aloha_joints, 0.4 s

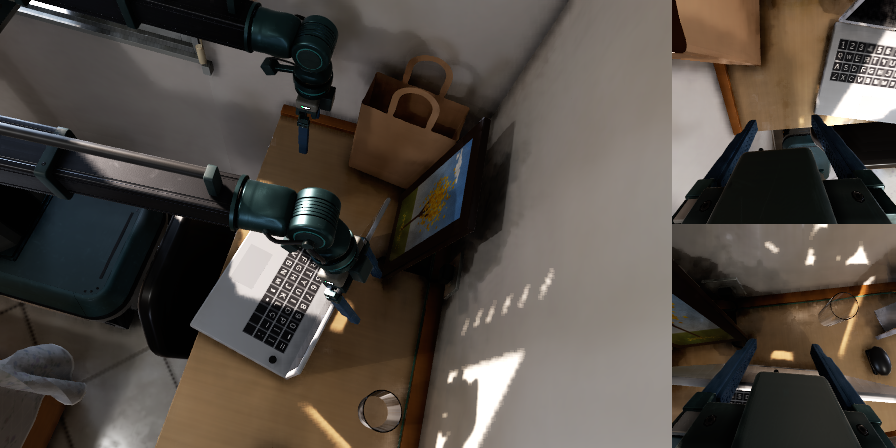R joints -3 212 212 -7 -64 17, 981 -142 218, 45 -9 -89, -21 -98 -1, 80. L joints 0 171 171 0 -90 0, 794 171 192, 0 0 -100, 0 -100 0, 80. Torso joints 702. Camera 918 -363 993, -2 40 -92, 96 25 9
[0.000, 0.171, 0.171, -0.001, -1.571, 0.000, 1.00, -0.059, 0.212, 0.212, -0.127, -1.113, 0.299, 1.00, 0.702]

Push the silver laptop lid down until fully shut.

[0.000, 0.171, 0.171, -0.001, -1.570, 0.000, 1.00, -0.086, 0.176, 0.176, -0.152, -1.087, 0.335, 1.00, 0.702]
